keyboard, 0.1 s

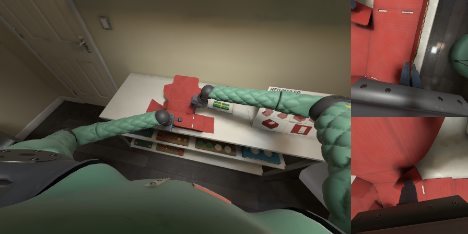R 139 700 581, -31 94 16, 92 34 -20, 0. L -17 727 435, 27 92 28, -21 34 -92, 3. Base. Head 12 54. Camera 759, 0 82 58, 100 0 0

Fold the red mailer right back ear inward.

R> d11 r6 s12 i2 q3 l1 L> d1 r1 s1 x3 B 0 0 0.1
